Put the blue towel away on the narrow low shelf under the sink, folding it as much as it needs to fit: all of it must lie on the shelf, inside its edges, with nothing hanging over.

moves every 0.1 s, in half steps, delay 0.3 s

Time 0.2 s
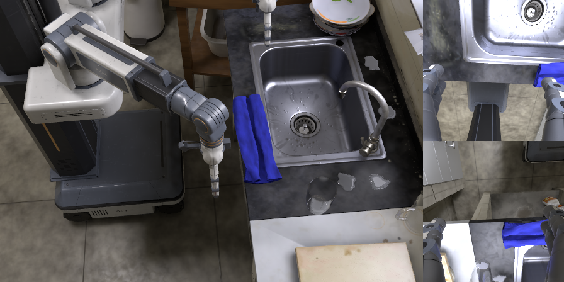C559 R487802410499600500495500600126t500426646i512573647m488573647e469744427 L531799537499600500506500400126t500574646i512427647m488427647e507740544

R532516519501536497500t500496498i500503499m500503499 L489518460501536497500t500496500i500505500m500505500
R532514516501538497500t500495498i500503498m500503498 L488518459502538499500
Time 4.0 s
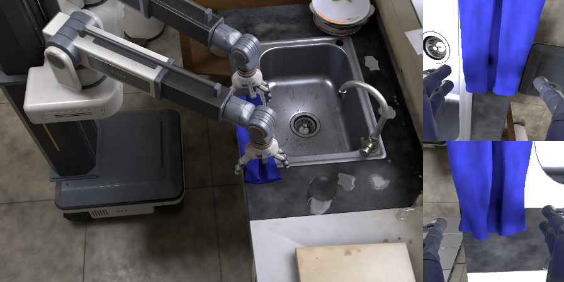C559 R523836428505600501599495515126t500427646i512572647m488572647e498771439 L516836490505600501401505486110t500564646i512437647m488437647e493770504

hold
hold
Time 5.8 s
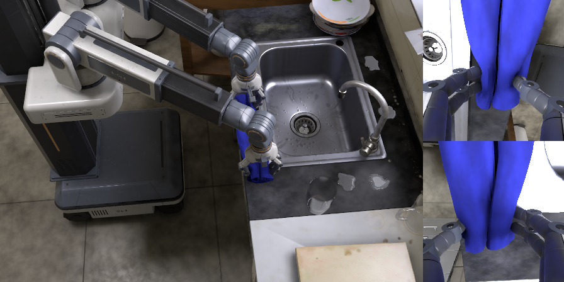C559 R523840428505600500599495515055t500458646i512530647m488529647e498775439 L516840490505600501401505486037t500533646i512479647m488479647e492775504

Rt500513500i500494500m500494500 Lt500489496i500511496m500511496
Rt500513500i500496500 Lt500479490i500521492m500521492
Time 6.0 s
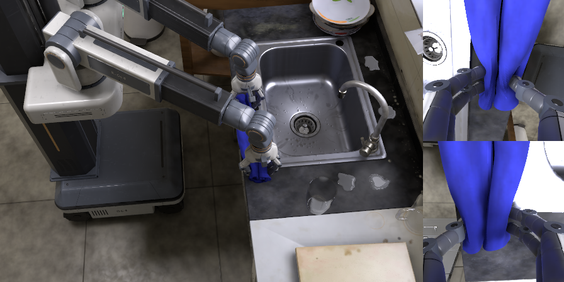C559 R523840428505600500599494515042t500464646i512524647m488522647e498775439 L516840490505600501401505486028t500527646i512482647m488483647e492775504

Rt500506498i500495498m500495498 Lt500475487i500525490m500524490
Rt500516494i500484495m500485495 Lt500478490i500520492m500519492
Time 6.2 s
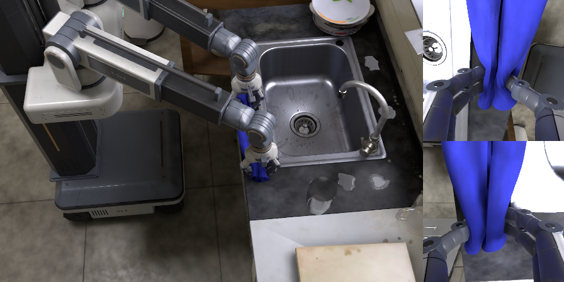C559 R523840428505600501599495515030t500471646i512518647m488518647e498775439 L516840490505600501401505486023t500522646i512482647m488483647e492775504

Rt500525488i500476490m500477490 Lt500480491i500517493m500516493
Rt500526487i500476490m500477490 Lt500482492i500515494m500514494
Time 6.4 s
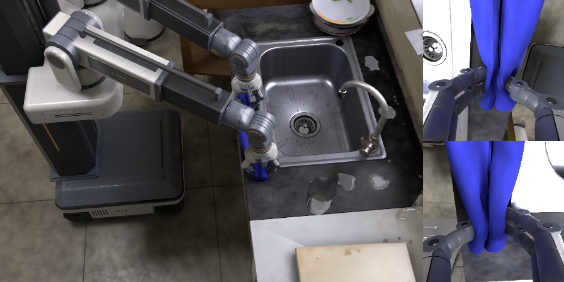C559 R523840428505600500599495515023t500477646i512517647m488517647e498775439 L516840490505600501401505486013t500519644i512488645m488489645e492775504

Rt500522489i500480491m500481491 Lt500484493i500514494m500513495
Rt500519491i500483493m500484493 Lt500485494i500513495m500512496
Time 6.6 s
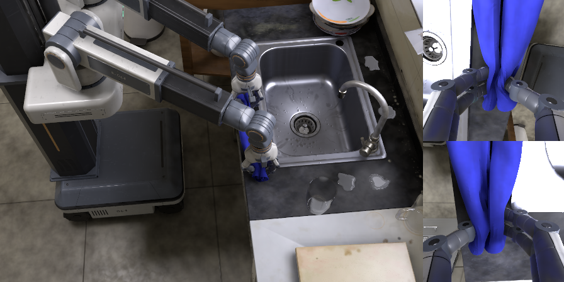C559 R523840428505600500599495515015t500481644i512512646m488512646e498775439 L516840490505600501401505486012t500519644i512490645m488491645e492775504

Rt500517493i500485494m500486494 Li500512495
Rt500515494i500487494m500487495 Lt500486495m500511496
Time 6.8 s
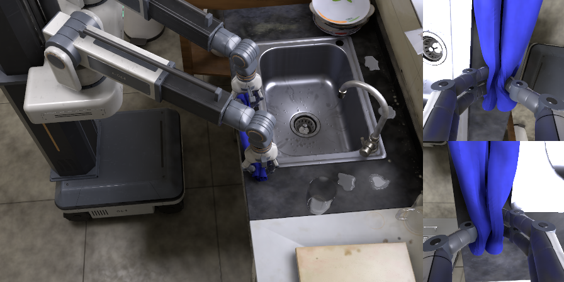C559 R523840428505600500599495515010t500482644i512510645m488509645e498775439 L516840490505600501401505486012t500519644i512489646m488490645e492775504

Rt500514495i500487495m500488496 Lt500486495i500512496
R497490502t500519492i500484493m500485494 L498492501t500482492i500515494m500514494
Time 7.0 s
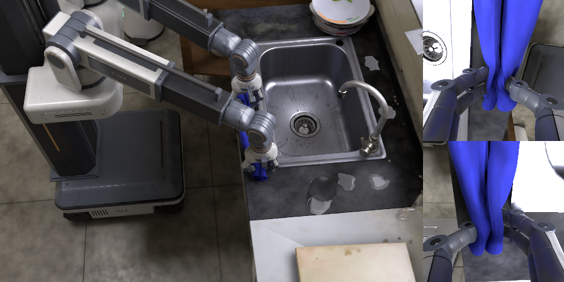C559 R523840428505600500599495515010t500482644i512510646m488510645e498775439 L516840490505600501401505486013t500519644i512489646m488490646e492775504

R495474503499502503500t500525488i500479490m500480490 L495476503499502503500t500474487i500521490m500520490
R487458505500504507500t500526487m500480490 L488458503500504507500t500473487i500522490
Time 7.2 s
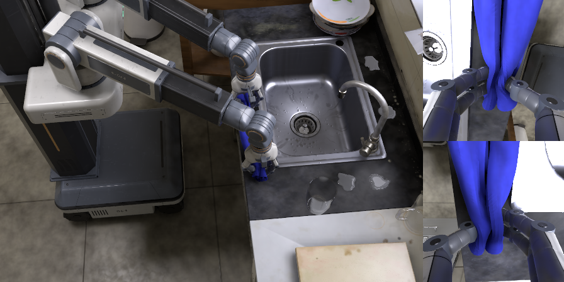C559 R523840428505600500599495515011t500482644i512510646m488510645e498775439 L516840490505600501401505486013t500520645i512489646m488490646e492775504

R473444509500504512500m500480490 L473442506499504510500m500520490
R453438511498504513500i500479490m500480490 L456438507498506513500t500473487i500520490
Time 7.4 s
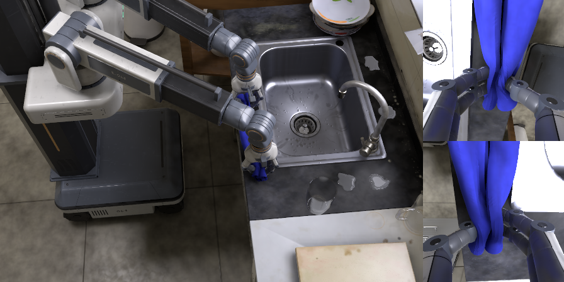C559 R522839428505600500599495514011t500482644i512509646m488509646e497775439 L516839490505600501401505486013t500520645i512490646m488491646e492774504

R429448513499506514500 L433450511497506515500i500520490
R411466517500504516500 L413468514498504517500
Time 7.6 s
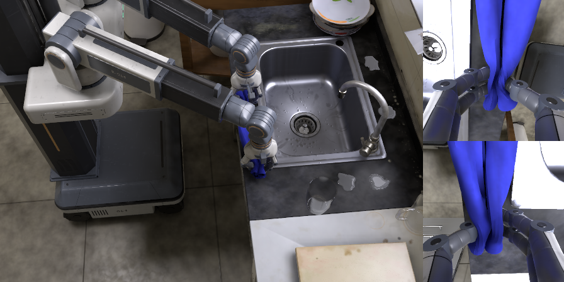C559 R521834428502600500599498513010t500482644i512509646m488509645e498772440 L515834490502600500401502487011t500519645i512491646m488492645e493771504

R402488518498502517500t500526487 L406488518500502516500
R403508520497502515500 L408508521499502514500
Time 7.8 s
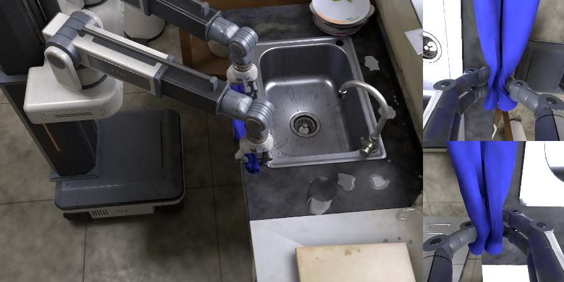C559 R515828429497600499599503511009t500482644i512508646m488508645e496766441 L509828491497600499401497489011t500519645i512491646m488492645e491766505

R409532523498502513500 L415532524498502513500
R421552527500502512500 L426552527500502512500
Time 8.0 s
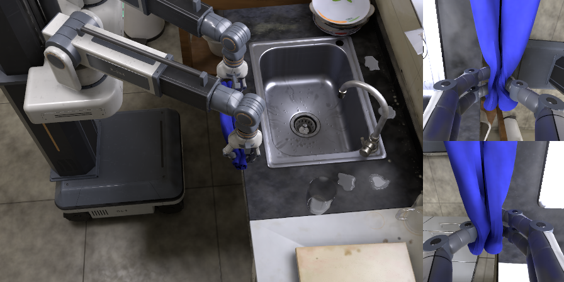C559 R505825431492600499599508510009t500482644i512508645m488508645e490763443 L499825492491600499401491490010t500519645i512492646m488493645e486763507

R439572531501502509500 L444572530499502510500
R456582532500502507500 L461582532500502507500
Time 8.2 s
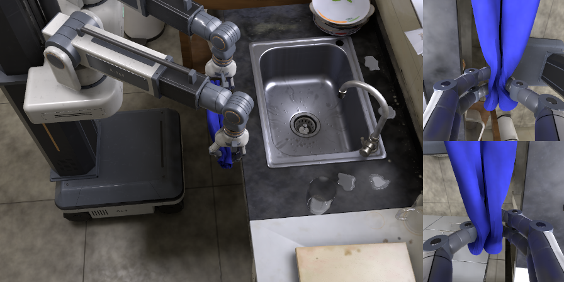C559 R495827433487599499599513509009t500482644i512508645m488508645e483764445 L490827494487599499401487491010t500519645i512492645m488493645e479764510

R471590533 L473590534500502504500
R479592531500502500500 L481592532
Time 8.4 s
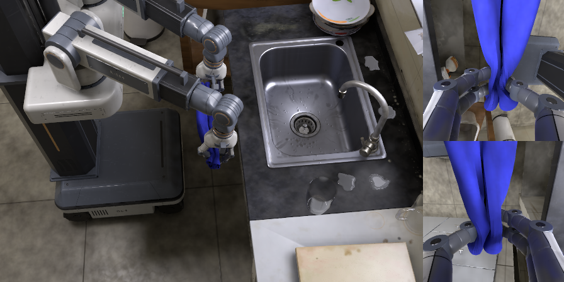C559 R487834436483599499598517508009t500482644i512507645m488508645e477769448 L482834497483599499402483492010t500520645i512492645m488493645e473769513

R485594530 L488594530499502498500
R490594531500502496500 L494594529500502496500
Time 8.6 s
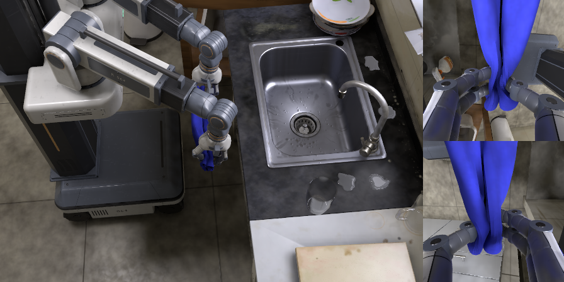C559 R483843439481598499598519507009t500482644i512507645m488508645e473776451 L479843501481598499402481492010t500520645i512492645m488493645e470776516

R496594530500502493500 L496594530500502493500
R497590527501502490500 L500590528499502491500
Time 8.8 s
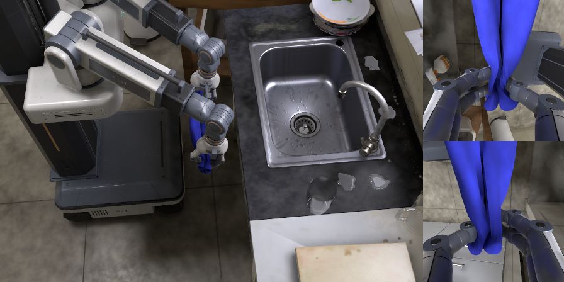C559 R481854442481598499598519507009t500482644i512507645m488508645e471784454 L477854504481598499402481493010t500520645i512492645m488493645e469784518

R501578522501500490500 L501580522499500491500
R502560520499500491500 L503560517499500491500
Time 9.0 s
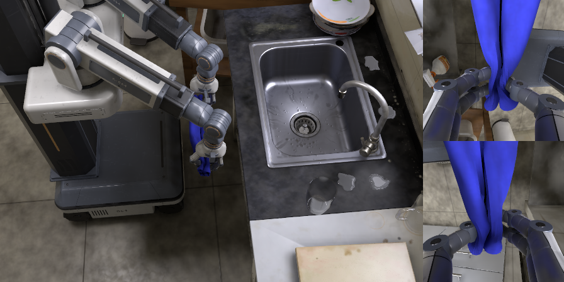C559 R480864446483599499598517506009t500482644i512507645m488508645e470792456 L476864507483598499402483493010t500520645i512492645m488493645e467793521

R502530511 L502530511
hold
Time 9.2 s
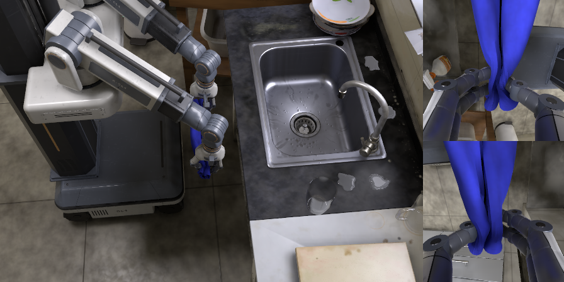C559 R480874448486599499599514506009t500482644i512507645m488508645e469800458 L476874510486599499401486494010t500519645i512492645m488493645e466800523

L498498501
Lt500473486
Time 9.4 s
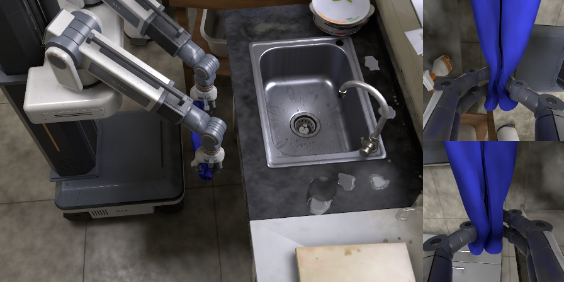C559 R481880450489599499599511506009t500482644i512507645m488508645e468806460 L477880511489599499401489494010t500519645i512492645m488493645e465806524

R500498500
L500498500
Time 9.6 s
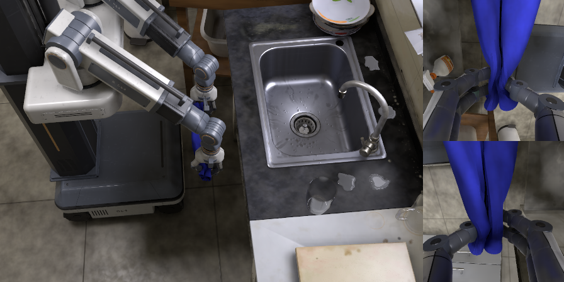C559 R481880450489599499599511506009t500482644i512507645m488508645e468807460 L477880511489599499401489494010t500519645i512492645m488493645e465807525

R500500500
hold
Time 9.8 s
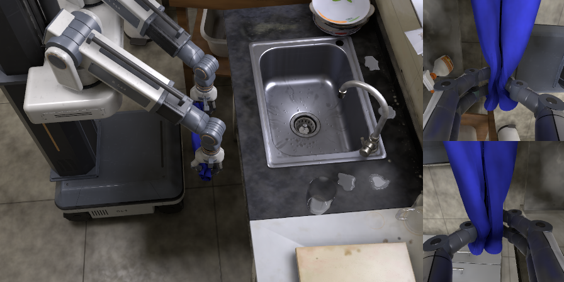C559 R481880450489599499599511506009t500482644i512507645m488508645e467807460 L477880511489599499401489494010t500519645i512492645m488493645e465807525

R500498500
hold
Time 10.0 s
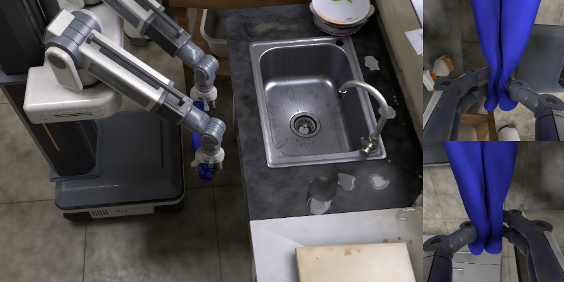C559 R481880450489599499599511506009t500482644i512507645m488508645e468807460 L477880511489599499401489494010t500519645i512492645m488493645e465807525

hold
hold
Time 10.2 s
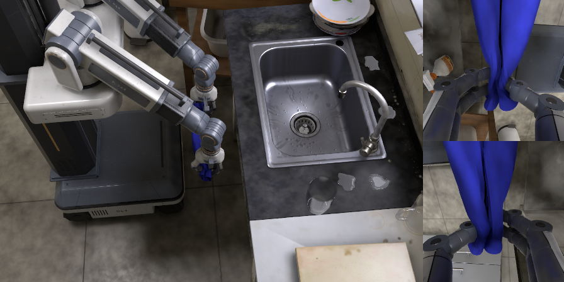C559 R481880450489599499599511506009t500482644i512507645m488508645e468807460 L477880511489599499401489494010t500519645i512492645m488493645e465807525

R500500500 L498500501
R500506500e500508500 L498506501e500510500
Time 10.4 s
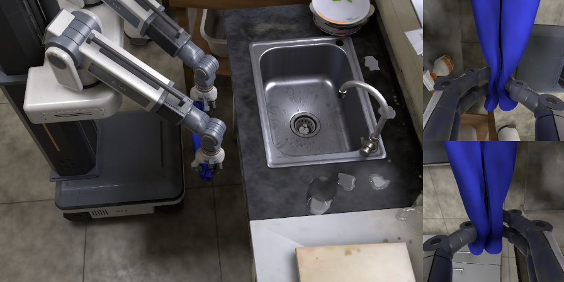C559 R481880450489599499599511506009t500482644i512507645m488508645e468807460 L477880511489599499401489494010t500519645i512492645m488493645e465807525

R498514501e500516500 L498514501e499516498
R498520501e498522501 L500520500e499524498
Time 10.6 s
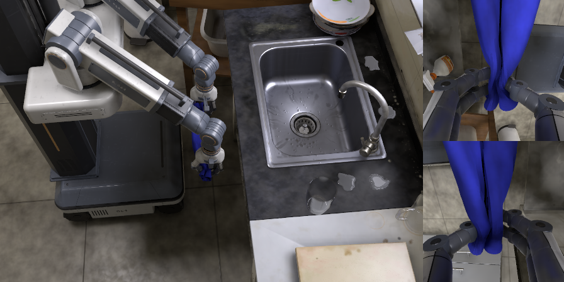C559 R481880450489599499599511506009t500482644i512507645m488508645e468807460 L477880511489599499401489494010t500519645i512492645m488493645e465807525

R500524500e500528500 L500526500e499528498
R500532500e500534500 L498532501e500536500
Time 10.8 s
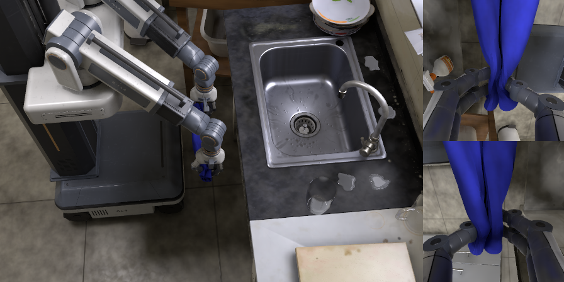C559 R481882450489599499599511506009t500482644i512507645m488508645e468808460 L477881511489599499401489494010t500519645i512492645m488493645e465808525

R499538503e498542501 L498538501e498540501
R499544503e500546500 L501544502e499544498
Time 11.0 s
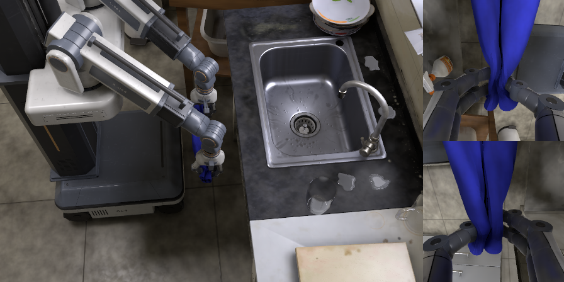C559 R481884450489599499599511506009t500482644i512507645m488508645e468810460 L477884511489599499401489494010t500519645i512492645m488493645e465810525

R498542501e499542498 L501542502e501544497
R498536501e499540498 L498536501e499538498
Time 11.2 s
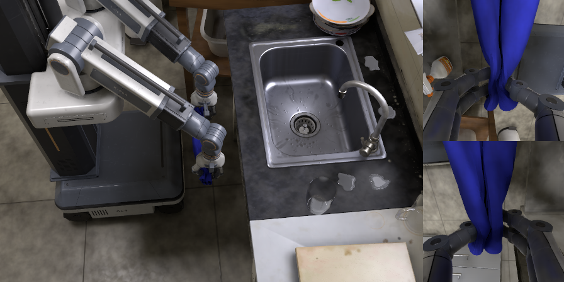C559 R481888450489599499599511506009t500482644i512507645m488508645e468814460 L477888511489599499401489494010t500519645i512492645m488493645e465814525

R498538501e499540498 L498538501e497540499
R500536500e499540498 L500538500e499540498
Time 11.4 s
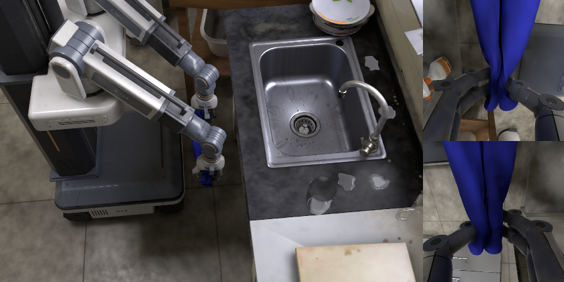C559 R481893450489599499599511506009t500482644i512507645m488508645e468818460 L477893511489599499401489494010t500519645i512492645m488493645e465819525

R500534500e499536498 L500534500e501536497
R498528501e497532499 L498528501e500532500
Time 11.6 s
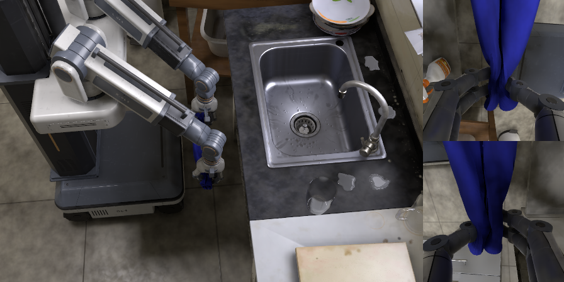C559 R481897450489599499599511506009t500482644i512507645m488508645e468823460 L477897511489599499401489494010t500519645i512492645m488493645e465823525

R498534501e497538499 L498534501e498538501
R500540500e499542498 L500540500e499544498
